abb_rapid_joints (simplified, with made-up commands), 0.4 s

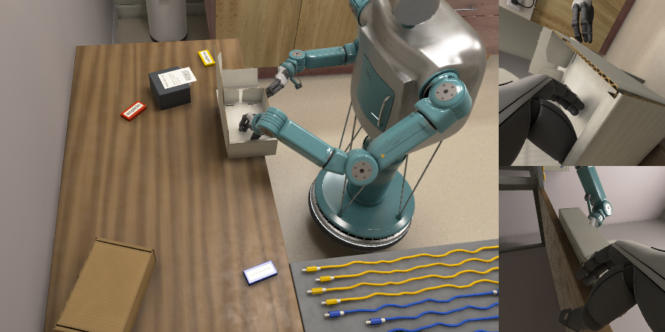R joints -16 12 16 112 114 -44 -134, 438 -250 738, 87 16 -46, 21 73 65, 50, tips 15 14 124, 21 79 125, 4 80 125. L joints 64 8 -44 78 64 -75 -66, 586 -21 797, 34 -10 -93, 23 97 -2, 69, tips 13 -4 125, 19 -88 125, 4 -88 125. Torso joints 188. Base. Camera 976 913 1940, -25 -57 -79, -94 33 6
T_ROB_R: MoveAbsJ [-15.8,12.2,15.9,112.2,114.0,-44.4,-134.4], v10, fine, tool0;
T_ROB_R: g_MoveTo 50.3;
T_ROB_R: Set_thumb [15.4,14.3,124.3];
T_ROB_R: Set_index [21.2,79.4,125.2];
T_ROB_R: Set_middle [3.9,79.7,124.9];
T_ROB_L: MoveAbsJ [63.9,8.5,-43.9,77.7,63.9,-74.7,-66.3], v10, fine, tool0;
T_ROB_L: g_MoveTo 69.4;
T_ROB_L: Set_thumb [13.3,-3.9,124.5];
T_ROB_L: Set_index [18.6,-88.4,124.5];
T_ROB_L: Set_middle [4.1,-88.3,125.4];
Set_torso [188.5];
Set_base [0.0,0.0,0.0];

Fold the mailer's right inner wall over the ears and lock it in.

T_ROB_R: MoveAbsJ [-12.1,15.2,15.3,113.0,110.0,-43.1,-125.9], v80, fine, tool0;
T_ROB_R: g_MoveTo 50.0;
T_ROB_R: Set_thumb [15.3,14.6,124.3];
T_ROB_R: Set_index [21.2,79.2,125.2];
T_ROB_R: Set_middle [4.0,79.9,124.9];
T_ROB_L: MoveAbsJ [63.4,8.1,-44.5,75.1,63.6,-74.0,-68.1], v30, fine, tool0;
T_ROB_L: g_MoveTo 67.3;
T_ROB_L: Set_thumb [14.9,-6.0,124.2];
T_ROB_L: Set_index [20.8,-87.6,125.2];
T_ROB_L: Set_middle [4.1,-88.1,125.4];
Set_base [-0.1,0.0,0.0];
